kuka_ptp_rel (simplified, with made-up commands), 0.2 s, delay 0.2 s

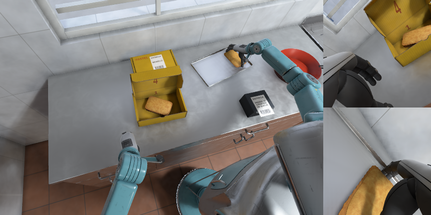R joints 57 56 -44 55 62 -50 -4, 591 -561 909, 0 -10 -99, 100 -9 1, 96, tips 15 -22 117, 21 117 116, 4 118 118. L joints 58 67 -35 132 67 -87 42, 433 272 1086, 0 0 -100, -98 21 0, 50, tips 15 -15 125, 21 -79 125, 5 -79 126. Torso joints 331. Base. Camera 238 288 1777, 35 -27 -89, -59 -81 1

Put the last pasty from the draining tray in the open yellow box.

R: PTP_REL {A1 2.22, A2 2.03, A3 0.66, A4 3.71, A5 -0.36, A6 -4.45, A7 1.57}
L: PTP_REL {A1 -0.07, A2 0.12, A3 0.05, A4 0.06, A5 0.04, A6 0.09, A7 0.01}
L: GRIP(49.9)
